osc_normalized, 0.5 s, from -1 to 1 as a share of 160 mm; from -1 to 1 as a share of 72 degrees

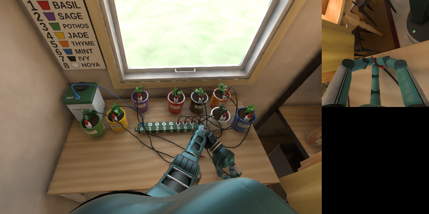R 26 -424 34, -69 -2 -72, 72 1 -69, 8, tips 0 -13 149, 11 6 150, -10 6 150. Base. Head -40 52. Camera 88 -49 795, 47 -40 -78, -65 -76 0

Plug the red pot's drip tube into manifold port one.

[0.000, 0.000, 0.000, 0.000, 0.000, 0.000, 0.65, 0.000, 0.045, 0.007, 0.000, 0.000, 0.000, 0.000, 0.000, 0.000, 0.000, 0.000, 0.000, 0.000, 0.000]
